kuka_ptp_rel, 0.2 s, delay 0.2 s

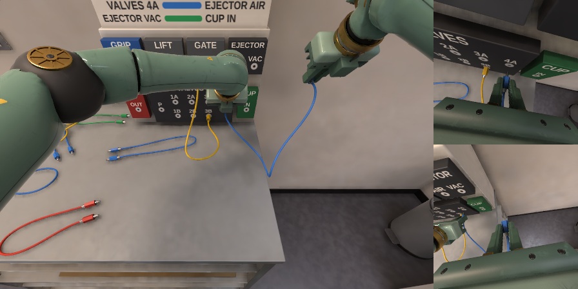R joints 98 46 -61 104 104 -114 84, 608 -232 1085, 57 4 -82, 8 -100 0, 13. L joints 111 -3 -111 60 95 -73 92, 689 -28 941, 57 0 -82, 0 -100 0, 13. Torso joints 252. Base. Head 0 46. Camera 184 0 1287, 69 0 -72, 0 -100 0

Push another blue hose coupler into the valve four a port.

R: PTP_REL {A1 -0.01, A2 0.04, A3 0.04, A4 -0.08, A5 0.02, A6 0.03, A7 -0.14}
R: GRIP(0.0)
L: PTP_REL {A1 -0.05, A2 -0.07, A3 0.02, A4 -0.16, A5 0.02, A6 0.00, A7 -0.09}
L: GRIP(0.0)
